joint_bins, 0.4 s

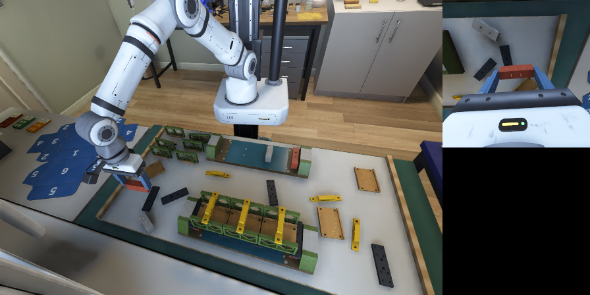R joints 25 41 82 0 57 -22, 624 -264 92, 0 0 -100, -6 -100 0, 73. Torso joints 378. Camera 926 112 599, -67 -19 -72, -18 98 -10

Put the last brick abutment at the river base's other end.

120 96 171 127 116 193 151 128
